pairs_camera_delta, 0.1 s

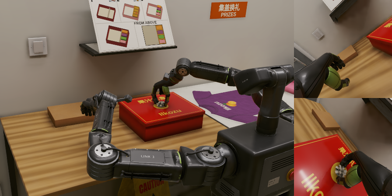R 65 20 1618, -3 93 37, -77 -26 58, 37, tips 15 19 125, 24 71 125, 7 72 125, -10 41 60, -22 40 54. L -219 82 1424, -21 73 65, 43 66 -62, 40, tips 15 -20 124, 21 -74 125, 4 -75 125, -12 -75 121, -28 -77 109. Base. Camera 731, 4 -93 -37

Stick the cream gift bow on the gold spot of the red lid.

R: position x=+0 y=+4 z=+1 rotation rx=+0.0 ry=+0.0 rz=-0.1 grip=-15 thumb thumb_x=+0 thumb_y=+3 thumb_z=+0 index index_x=+0 index_y=-2 index_z=+0 middle middle_x=+0 middle_y=-3 middle_z=+0 ring ring_x=+0 ring_y=+0 ring_z=+2 little little_x=+1 little_y=-1 little_z=+2 | L: position x=+0 y=+0 z=+0 grip=+1 thumb thumb_x=+0 thumb_y=+0 thumb_z=+0 index index_x=+0 index_y=+0 index_z=+0 middle middle_x=+0 middle_y=+0 middle_z=+0 ring ring_x=+0 ring_y=+0 ring_z=+0 little little_x=+0 little_y=+1 little_z=+0
